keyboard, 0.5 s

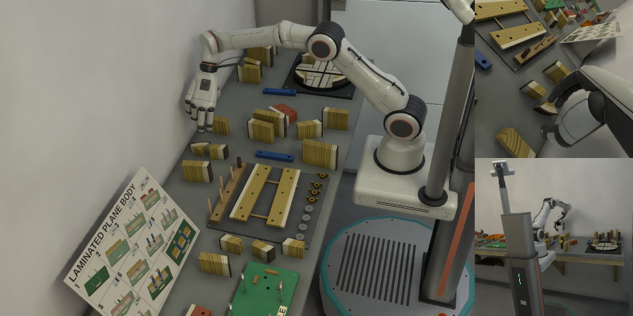R -218 1188 1495, -16 98 13, -19 9 -98, 50, tips 21 31 177, 34 103 178, 9 102 178, -14 58 94, -31 55 85. Base. Camera 2164, -6 68 73, 100 9 0

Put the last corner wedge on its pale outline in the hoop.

> a36 f27 s37 i1 q14 j3
